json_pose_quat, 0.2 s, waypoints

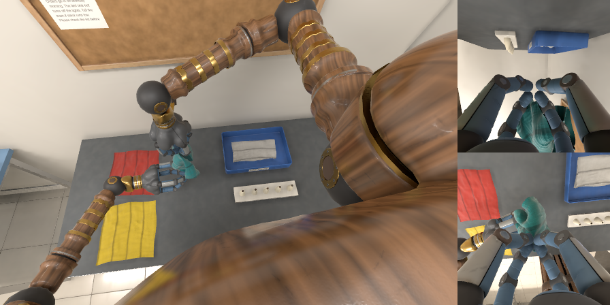R 478 -20 1189, -1 0 -100, -95 -31 1, 5, tips 0 -13 176, 12 0 175, 2 11 175, -11 -3 175. L 453 11 997, -20 -94 -26, 73 4 -68, 15, tips 0 19 175, 16 0 174, 0 -16 174, -15 1 174. Base. Head -28 64. Camera 92 -28 1862, 38 -20 -90, -46 -89 0
{"right": {"position": [0.478, -0.020, 1.189], "rotation": [0.002, 0.810, -0.587, -0.002], "gripper": 0.005, "thumb": [0.000, -0.013, 0.176], "index": [0.012, 0.000, 0.175], "middle": [0.002, 0.011, 0.175], "ring": [-0.011, -0.003, 0.175]}, "left": {"position": [0.453, 0.011, 0.997], "rotation": [0.173, 0.377, 0.700, -0.582], "gripper": 0.015, "thumb": [0.000, 0.019, 0.175], "index": [0.016, 0.000, 0.174], "middle": [0.000, -0.016, 0.174], "ring": [-0.015, 0.001, 0.174]}, "base": [0.000, 0.000, 0.000], "head": [-0.480, 1.119]}

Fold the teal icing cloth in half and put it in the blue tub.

{"right": {"position": [0.479, -0.019, 1.188], "rotation": [0.002, 0.808, -0.589, -0.002], "gripper": 0.000, "thumb": [0.000, 0.001, 0.167], "index": [-0.010, 0.000, 0.161], "middle": [0.000, -0.010, 0.161], "ring": [0.010, 0.000, 0.161]}, "left": {"position": [0.454, 0.011, 1.009], "rotation": [0.174, 0.377, 0.701, -0.580], "gripper": 0.032, "thumb": [0.000, 0.026, 0.179], "index": [0.026, 0.000, 0.179], "middle": [0.000, -0.026, 0.179], "ring": [-0.026, 0.000, 0.179]}}
